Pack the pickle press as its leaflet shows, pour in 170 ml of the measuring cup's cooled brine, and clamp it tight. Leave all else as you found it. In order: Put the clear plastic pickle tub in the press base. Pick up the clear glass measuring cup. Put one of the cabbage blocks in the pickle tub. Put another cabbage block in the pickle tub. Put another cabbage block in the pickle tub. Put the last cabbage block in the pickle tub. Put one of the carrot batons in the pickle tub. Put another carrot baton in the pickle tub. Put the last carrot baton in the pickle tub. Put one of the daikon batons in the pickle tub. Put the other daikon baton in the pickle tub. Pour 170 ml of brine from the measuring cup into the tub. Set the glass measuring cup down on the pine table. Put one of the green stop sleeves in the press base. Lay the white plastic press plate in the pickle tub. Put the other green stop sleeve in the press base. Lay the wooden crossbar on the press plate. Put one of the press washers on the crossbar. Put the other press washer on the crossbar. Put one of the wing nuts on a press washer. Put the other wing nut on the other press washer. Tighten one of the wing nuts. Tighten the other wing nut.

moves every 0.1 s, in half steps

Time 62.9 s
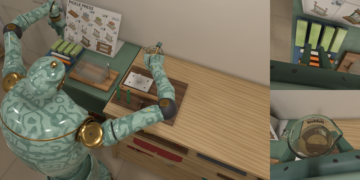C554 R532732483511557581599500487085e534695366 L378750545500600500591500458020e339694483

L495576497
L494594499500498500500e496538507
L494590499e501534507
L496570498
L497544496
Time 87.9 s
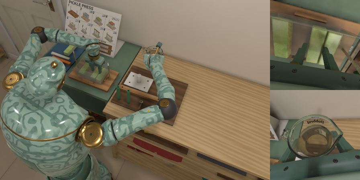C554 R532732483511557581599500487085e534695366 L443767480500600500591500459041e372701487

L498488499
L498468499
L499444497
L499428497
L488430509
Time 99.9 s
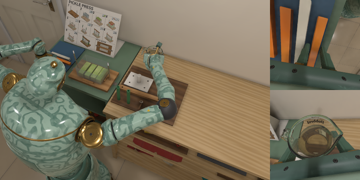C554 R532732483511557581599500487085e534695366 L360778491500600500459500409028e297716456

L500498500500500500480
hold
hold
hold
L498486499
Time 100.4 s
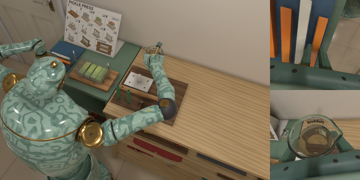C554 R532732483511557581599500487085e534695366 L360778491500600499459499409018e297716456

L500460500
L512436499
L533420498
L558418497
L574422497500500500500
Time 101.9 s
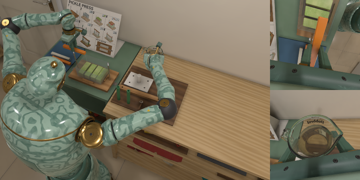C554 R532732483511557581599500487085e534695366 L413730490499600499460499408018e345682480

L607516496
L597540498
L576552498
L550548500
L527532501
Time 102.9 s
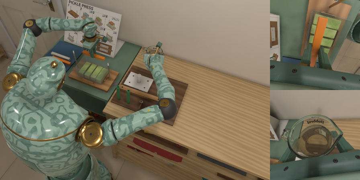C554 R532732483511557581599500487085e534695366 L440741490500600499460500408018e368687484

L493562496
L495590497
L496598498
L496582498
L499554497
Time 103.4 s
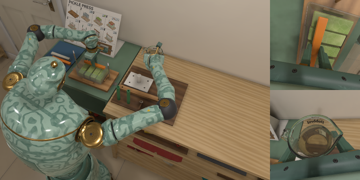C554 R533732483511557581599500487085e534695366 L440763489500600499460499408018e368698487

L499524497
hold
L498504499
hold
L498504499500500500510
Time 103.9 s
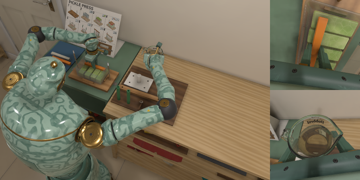C554 R532732483511557581599500487085e534695366 L440766489500600500460500408018e368700487

L498504499502500501507
hold
hold
L499492497
L498476499
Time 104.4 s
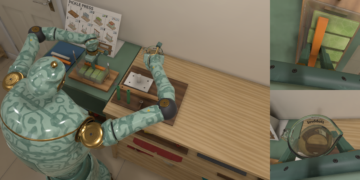C554 R532732483511557581599500487085e534695366 L440766489500600500460500408025e368700487

L498458499
L498440499
L496428500
L478422504
L453422511
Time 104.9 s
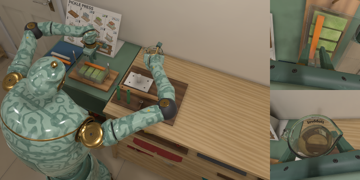C554 R533732483511557581599500487085e534695366 L438751490500600500460500408025e366692485

L431424515
L418432517
L410438519
L406448522
L401470524
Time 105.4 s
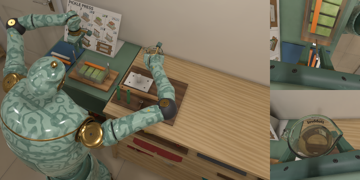C554 R532732483511557581599500487085e534695366 L417733495500600501460501409025e346684481

L395494525497500501500
L396522523
L399542523
L404554521
L407558520
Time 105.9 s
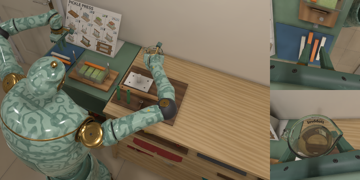C554 R532732483511557581599500487085e534695366 L391740502501600500460500409025e323692476

L408558518
L413554519
L431542515502502501500
L451530510
L475514505
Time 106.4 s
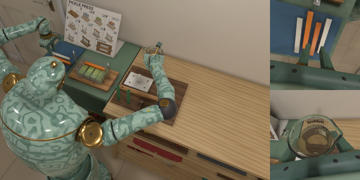C554 R532732483511557581599500487085e534695366 L371752506501600500459500409025e309703468

hold
hold
hold
hold
L496528500
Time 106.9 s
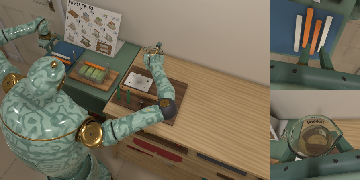C554 R532732483511557581599500487085e534695366 L370753507500600500459500409025e309703468

L492560502
L489586503
L489592503500500500500
L491580500
L495560497
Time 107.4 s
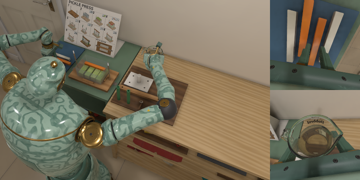C554 R532732483511557581599500487085e534695366 L368773508500600500459499409025e308708468

L499532497
hold
hold
hold
L498498499
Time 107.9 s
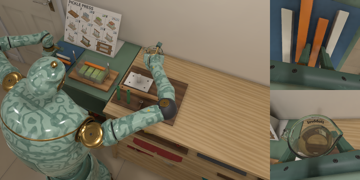C554 R532732483511557581599500487085e534695366 L368778508500600500459500409025e308709469

L498498499500500500484
hold
hold
hold
hold
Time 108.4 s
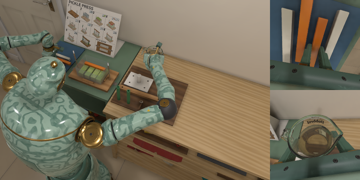C554 R532732483511557581599500487085e534695366 L368778508500600500459500409018e308709469

hold
L498494499
L500474500
L503446499
L514422492
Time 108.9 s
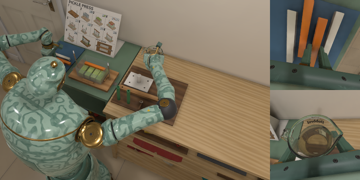C554 R532732483511557581599500487085e534695366 L368770508500600500459500409018e308708468

L526406485
L538400480
L546402477
L550402475e534448516
L551402473e539444517
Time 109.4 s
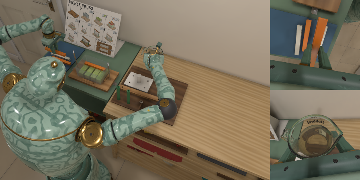C554 R532732483511557581599500487085e534695366 L378747503500600500459500409018e313699471

L557408470500498500500
L566420466
L579450459
L593478455
L599494451
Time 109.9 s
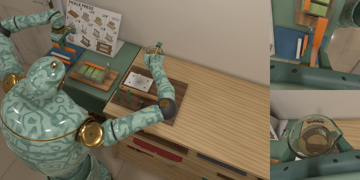C554 R532732483511557581599500487085e534695366 L401730492499600500460500409018e329687477

L600502450
L596516450
L595528451
L590538456
L586544455
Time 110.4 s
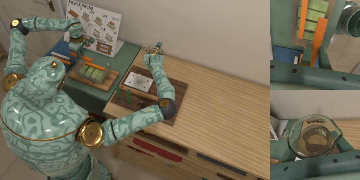C554 R532732483511557581599500487085e534695366 L424735480499600500460499409018e352686483

L567538464
L545526476
L523514487
hold
hold
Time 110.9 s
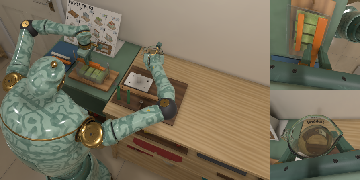C554 R532732483511557581599500487085e534695366 L435741475500600500460500409018e363688485

hold
L498526499
L499558497
L499586497
L498598499
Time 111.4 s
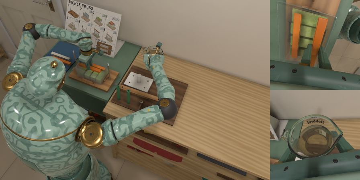C554 R532732483511557581599500487085e534695366 L435755475499600499460499409018e364695486

L498582499
L498554499
L497526496
hold
L498500499
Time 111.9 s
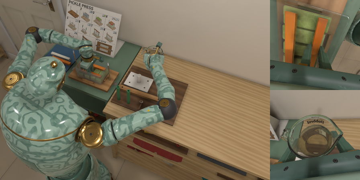C554 R532732483511557581599500487085e534695366 L435766474500600500460500409018e364702488

hold
L498500499500500500510
L498500499500500500507
hold
hold
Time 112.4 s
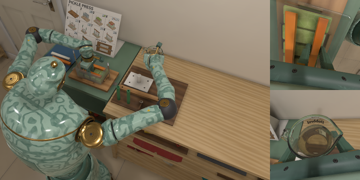C554 R532732483511557581599500487085e534695366 L435766475500600499460499409025e364702488

L499494497
L498478499
L500460500
L500440500
L497428501
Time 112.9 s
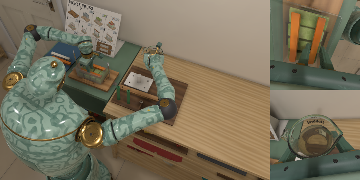C554 R532732483511557581599500487085e534695366 L435756475500600500460500409025e364698487

L481424510
L463426523
L444430536
L433436543
L430442546
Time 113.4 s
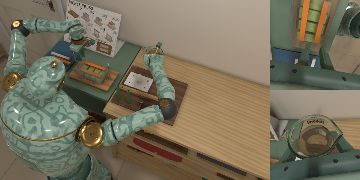C554 R532732483511557581599500487085e534695366 L422738483500600500459500409025e352688484

L427444547
L420462550
L417484553
L419512554
L421536553
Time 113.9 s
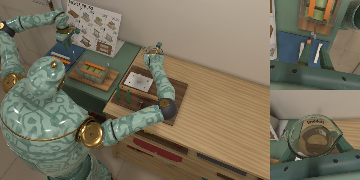C554 R532732483511557581599500487085e534695366 L403733496501600500459500409025e333688479

L426552549
L428558545
L429558543
L434556542
L449544531
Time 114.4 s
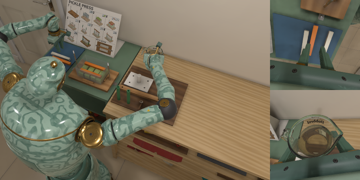C554 R532732483511557581599500487085e534695366 L383749509500600500459500409025e320697476

L465530522
L483512511
hold
hold
L499498497
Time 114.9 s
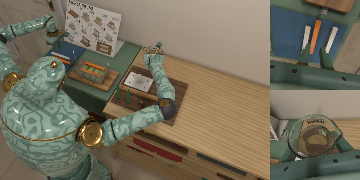C554 R532732483511557581599500487085e534695366 L380752512500600500459500409025e318700475

L499502497
L495520497
L490542497
L488564496e489518499
L487576495e490518497
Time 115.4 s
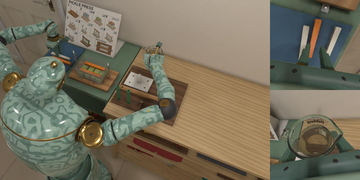C554 R532732483511557581599500487085e534695366 L379760511500600500460500409025e317702474

L487570495
L488558496
L492544498
L496532498
L496518491
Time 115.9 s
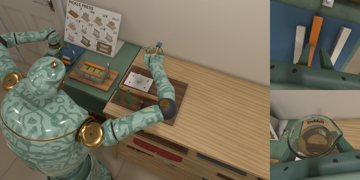C554 R532732483511557581599500487085e534695366 L377775511500600500460500409025e316707474

L493504483
L492498485
L496492495
L502490508
L507494513
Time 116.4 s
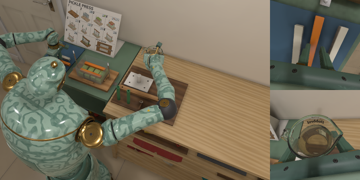C554 R532732483511557581599500487085e534695366 L376774510500600500460500409025e315707473

L506508510
L501518503
L498514499
L498504499
hold
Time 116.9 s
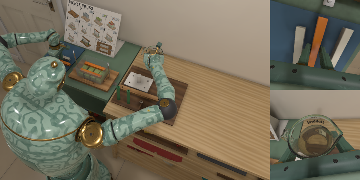C554 R532732483511557581599500487085e534695366 L377777511500600500460500409025e316707475

hold
hold
L498498499500502500484
hold
hold
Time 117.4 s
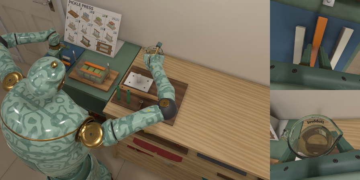C554 R532732483511557581599500487085e534695366 L377777511500600500459500409018e316707475

hold
L501494498
L501472498
L501446498
L507420495
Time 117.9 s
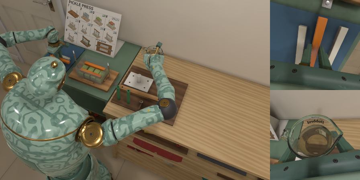C554 R532732483511557581599500487085e534695366 L377771511500600500459500409018e316706474

L517404489
L528396486
L532396483
L535396482
L537396482500498500500e533448506
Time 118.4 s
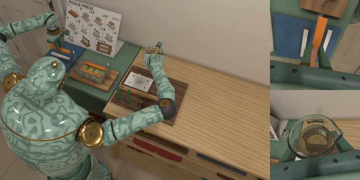C554 R532732483511557581599500487085e534695366 L385742507500600500459500409018e320697475

L550406475e542442507
L563422468
L579454459
L593482455
L598496453
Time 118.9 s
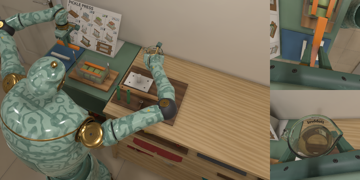C554 R532732483511557581599500487085e534695366 L403728499499600500459500409018e334685479

L599500451
L600502450
L597508450
L590528456
L576550461
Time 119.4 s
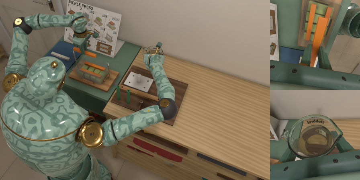C554 R533732483511557581599500487085e534695366 L429731486499600500459500409018e357683483

L556554471
L535542482
L514522492
L502508496
hold
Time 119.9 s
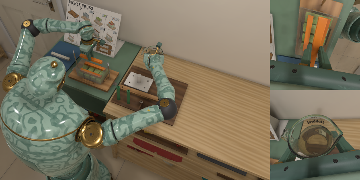C554 R532732483511557581599500487085e534695366 L437740482500600500459500409018e365688484

hold
L500528500
L500558500
L498580499
L498584499
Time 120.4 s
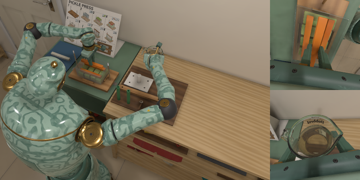C554 R532732483511557581599500487085e534695366 L438753482500600500460499409018e365694486

L498570499
L496548495
L492522482
L487506470
L486498467
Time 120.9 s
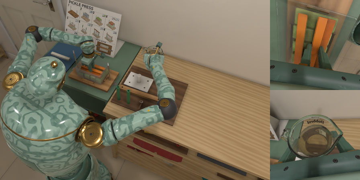C554 R532732483511557581599500487085e534695366 L436762478500600500459500409018e365700487

L487498473
L491498484
L497498496
L506498515
L514498533
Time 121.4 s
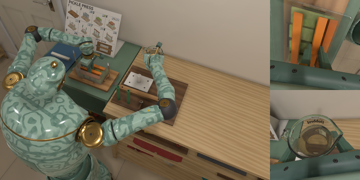C554 R532732483511557581599500487085e534695366 L436762478500600499459499409018e364700487

L518498542
L517498544
L516498538
L514498533
L508498518
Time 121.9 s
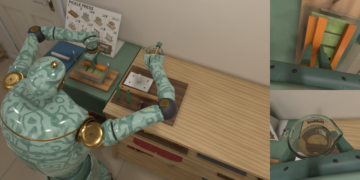C554 R532732483511557581599500487085e534695366 L440762488500600499460499409018e368700487

hold
L493498487
L487498474
L486498467
L487498470
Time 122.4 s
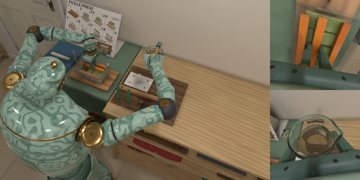C554 R532732483511557581599500487085e534695366 L438762484500600500459500409018e367700487

L490508481
L495516493
L499512497
hold
hold
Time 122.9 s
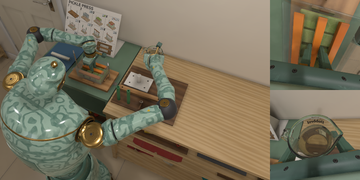C554 R532732483511557581599500487085e534695366 L438765482500600500460500409018e366701487

hold
L498498499500500500510
L498498499500500500507
hold
hold
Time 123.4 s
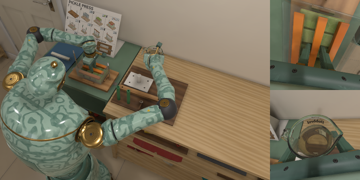C554 R532732483511557581599500487085e534695366 L438764482500600500460500409025e366701487

L498490499
L498472499
L499452497
L499438497
L488430501
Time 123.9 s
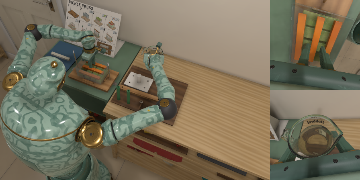C554 R532732483511557581599500487085e534695366 L437754482500600500459500409025e365696487

L467426507
L444424511
L427430513
L416436516
L411440518
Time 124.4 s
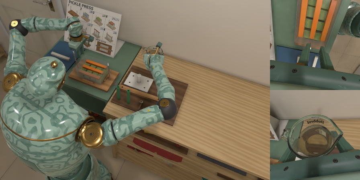C554 R532732483511557581599500487085e534695366 L423737485501600500459500409025e350687483

L408456518
L401476519
L398504520
L404528518
L408546518
